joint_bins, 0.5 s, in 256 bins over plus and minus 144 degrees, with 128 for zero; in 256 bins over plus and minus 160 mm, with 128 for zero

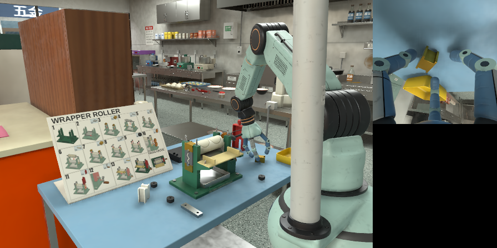R joints 29 51 89 -20 48 45, 405 -319 27, -29 -17 -94, 51 -86 0, 62, tips 0 -42 147, 32 18 147, -33 19 146. Torso joints 310. Base. Camera -285 672 501, 74 -61 -27, -64 -77 0

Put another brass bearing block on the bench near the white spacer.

128 126 128 129 129 127 120 128 125 128 130 130 128 125 130 128 128 128 128 128
